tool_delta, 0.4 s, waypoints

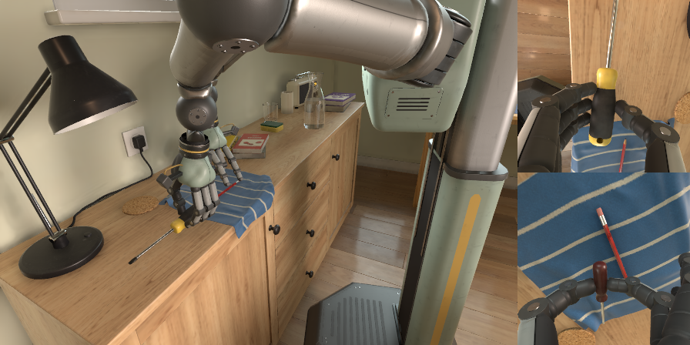R -152 387 824, 3 100 -6, 65 -7 -76, 11, tips 0 -18 130, 23 93 136, 0 10 131, -23 93 136. L -174 361 571, -21 98 2, -84 -19 51, 27, tips 0 22 144, 23 -18 146, 0 -22 146, -23 -23 146. Base. Camera 667, -2 43 90, 100 6 0

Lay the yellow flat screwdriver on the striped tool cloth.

R476506508499503465489t500504498i500499501m500496498r500499501 L500500500499500500486t500488496i500506498m500505499r500506499 B500499500
